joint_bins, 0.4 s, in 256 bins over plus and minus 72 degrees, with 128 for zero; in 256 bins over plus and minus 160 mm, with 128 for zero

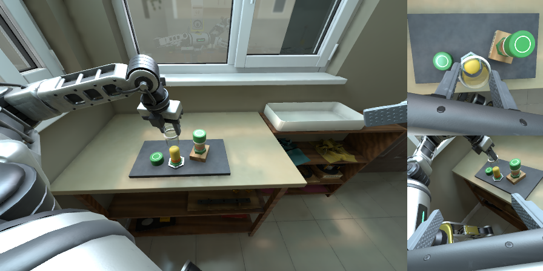R joints 68 36 -17 130 -66 87 17, 277 -58 398, -1 86 -52, 98 -10 -19, 110. L joints 78 80 -66 130 -101 94 66, 378 330 190, 31 11 -95, 31 -95 -1, 46. Torso joints 385. Camera 114 43 469, 67 39 -63, 51 -86 0

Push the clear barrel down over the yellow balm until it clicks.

128 128 128 128 128 128 128 255 121 130 124 130 120 120 130 97 128
